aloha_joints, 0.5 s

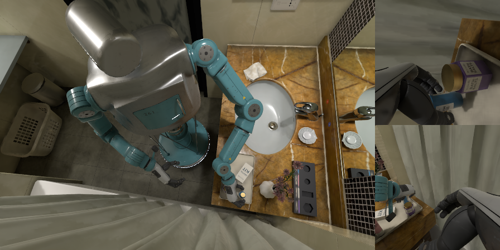R joints -3 16 -26 131 18 -64 57, 361 -33 970, 2 70 -71, 99 -9 -7, 64, tips 15 7 124, 22 86 126, 4 86 125. L joints 50 27 -81 79 -4 -60 36, 565 200 845, 33 56 -76, -87 50 0, 42, tips 16 -16 125, 21 -75 126, 4 -71 125. Torso joints 398. Base. Camera 510 83 1880, -36 0 -93, 36 92 -13
[0.867, 0.472, -1.407, 1.381, -0.061, -1.043, 0.622, 0.44, 0.016, -0.016, 0.125, 0.021, -0.075, 0.126, 0.004, -0.071, 0.125, -0.055, 0.287, -0.457, 2.288, 0.306, -1.124, 0.989, 0.66, 0.015, 0.007, 0.124, 0.022, 0.086, 0.126, 0.004, 0.086, 0.125, 0.398, 0.000, 0.000, 0.000]

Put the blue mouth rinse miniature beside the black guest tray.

[0.867, 0.472, -1.407, 1.381, -0.061, -1.043, 0.622, 0.13, 0.015, -0.026, 0.125, 0.021, -0.063, 0.126, 0.004, -0.061, 0.125, -0.055, 0.287, -0.457, 2.288, 0.306, -1.124, 0.989, 0.67, 0.015, 0.006, 0.124, 0.022, 0.086, 0.126, 0.004, 0.086, 0.126, 0.398, 0.000, 0.000, 0.000]
